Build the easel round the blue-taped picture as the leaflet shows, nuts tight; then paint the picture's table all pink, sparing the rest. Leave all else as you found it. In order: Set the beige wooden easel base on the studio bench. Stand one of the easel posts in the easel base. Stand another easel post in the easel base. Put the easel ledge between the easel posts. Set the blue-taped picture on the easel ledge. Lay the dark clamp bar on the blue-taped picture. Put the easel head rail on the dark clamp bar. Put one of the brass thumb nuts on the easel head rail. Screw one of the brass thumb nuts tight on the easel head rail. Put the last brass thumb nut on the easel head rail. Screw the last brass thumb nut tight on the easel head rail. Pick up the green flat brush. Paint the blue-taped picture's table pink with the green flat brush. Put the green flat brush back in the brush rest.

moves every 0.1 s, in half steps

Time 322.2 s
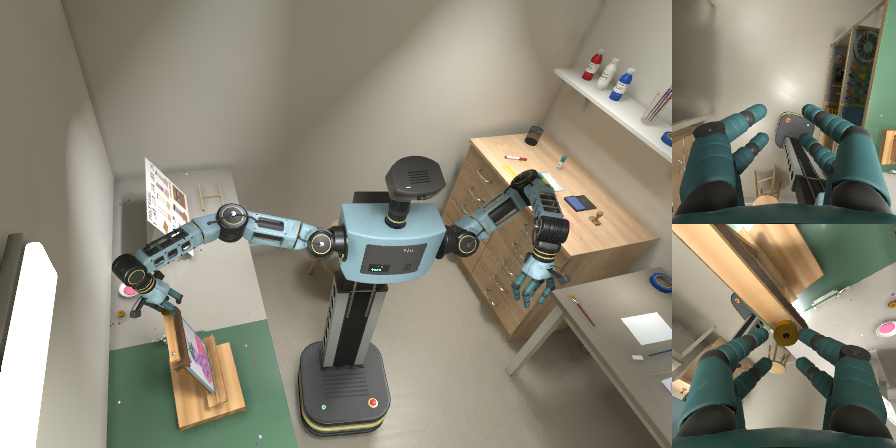C544 R406792445527595518408520533029t519477631i519522631m481521631r481479630e448741486 L666744438504595469408491462036t519526631i519474631m481474631r481526631e681714526

R501500502t499500500i500501500m500502500r500498500
R498502501t500498501i500504501r500495502
Rt500496501i500506501m500508502r500492502
Rt500498501
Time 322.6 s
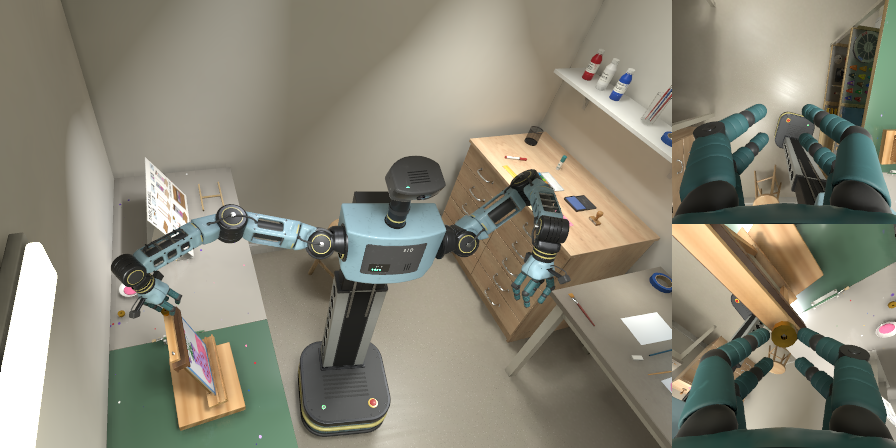C544 R406792445527594518408520533029t519477631i519522631m481521630r481479631e448742486 L666744438504595469408491462036t519526631i519474631m481474631r481526631e681714526

Ri500501500
hold
Ri500499500
Rt500509500i500492500m500492500r500508500
Rt500505499i500494499m500494499r500506499
R503498503499500503500t500502499i500499500m500499500r500501500
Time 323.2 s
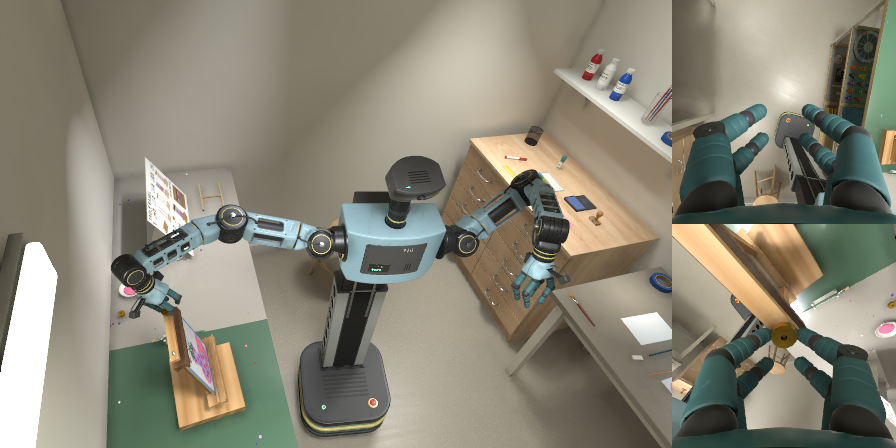C544 R406792445527594518408520533023t519481632i519520631m481518631r481482631e448742486 L666744438504595469408491462036t519526631i519474631m481474631r481526631e681714526

Rt500501499i500501500m500496500r500504500
Rt500501500
Rt500499500
Rt500501500i500498500m500497500r500503500
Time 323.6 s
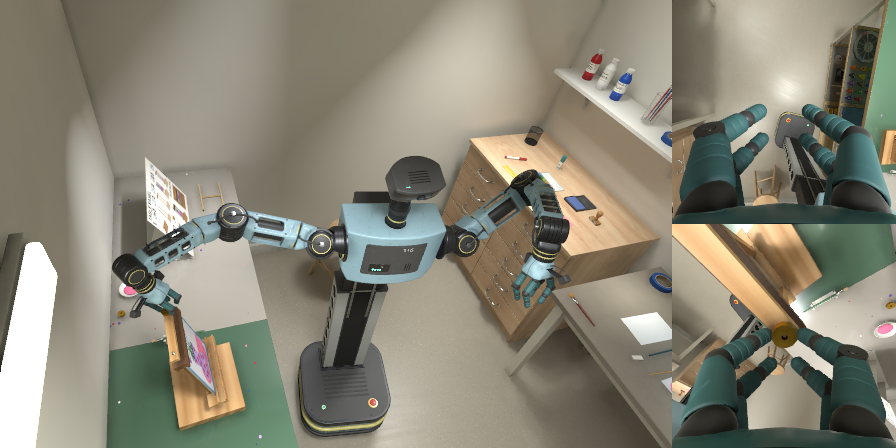C544 R406792445526595518407519533024t519481631i519521631m481515631r481485631e448741487 L666744438504595469408491462036t519526631i519474631m481474631r481526631e681714526

Rt500513496i500480493m500483493r500517493
Rt500523490i500466483m500469482r500531482
Rt500528485i500459474m500464474r500536474
R503498501500504500500m500472479r500528479
